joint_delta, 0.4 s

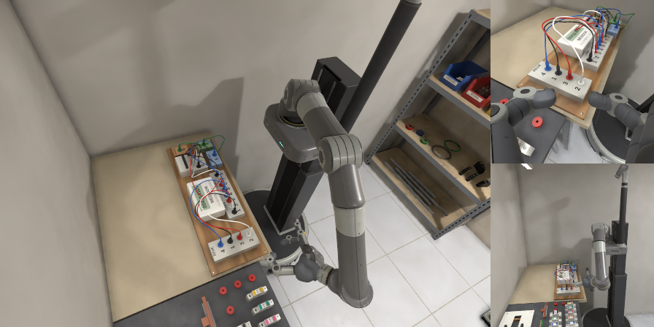R joints -69 71 11 69 -88 126 -154, 329 413 1042, 38 -82 -43, -91 -42 0, 41, tips 0 -33 158, 30 122 160, 0 31 160, -30 124 157. Torso joints 960. Base. Camera 681 671 1952, -34 -55 -76, -90 41 11

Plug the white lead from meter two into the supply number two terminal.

R500500504494488515490499t500500501i500503497m500500500r500501500 B500500500
